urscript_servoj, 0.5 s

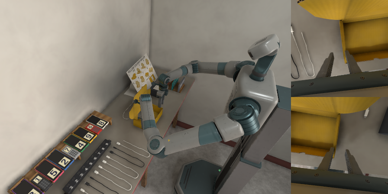R joints 63 32 -76 100 67 -91 68, 584 -139 87, 1 2 -100, -6 -100 -2, 40. L joints 55 26 -62 94 59 -100 55, 609 126 87, 1 -2 -100, -5 -100 2, 40. Torso joints 845. Base. Camera 253 928 1096, 31 -70 -64, -91 -42 2
servoj([1.0960, 0.5511, -1.3349, 1.7427, 1.1707, -1.5901, 1.1909]) # right
rq_move(176) # right
servoj([0.9603, 0.4453, -1.0872, 1.6378, 1.0372, -1.7449, 0.9551]) # left
rq_move(175) # left
set_torso([0.845])
set_base([0.000, 0.000, 0.0000])

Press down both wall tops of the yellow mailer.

servoj([1.1336, 0.5893, -1.3347, 1.8241, 1.2127, -1.6352, 1.1018]) # right
servoj([1.0287, 0.5174, -1.1265, 1.7391, 1.0998, -1.7229, 0.8978]) # left
set_torso([0.843])
set_base([0.000, 0.000, 0.0001])
